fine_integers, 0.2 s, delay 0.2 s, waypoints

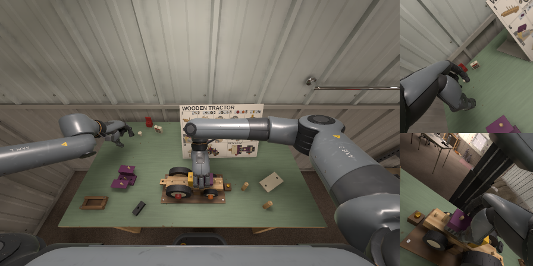R 363 -18 947, -13 -2 -99, -99 0 13, 43, tips 17 17 123, 26 76 125, 6 76 124, -15 76 121. L 520 345 1012, 0 0 -100, -98 18 0, 28, tips 17 -16 123, 26 -77 125, 6 -44 75, -13 -40 66. Base. Head 0 50. Camera 127 0 1526, 64 0 -77, 0 -100 0
36271,-1794,94722,21422,-21408,-1174,4252,1687,1659,12342,2614,7552,12462,560,7570,12422,-1516,7574,12098,52005,34519,101248,20103,-24124,84,2788,1650,-1594,12336,2625,-7673,12503,560,-4391,7479,-1311,-4022,6647,0,0,0,16,8725

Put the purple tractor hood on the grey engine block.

36240,-1790,94304,21252,-21464,-1289,2846,1709,2339,12216,2617,7134,12413,560,7343,12389,-1496,7353,12091,52048,34483,101223,20190,-23960,177,2795,1660,-1618,12338,2602,-7730,12501,560,-4421,7500,-1319,-4021,6658,-64,0,-6,16,8856
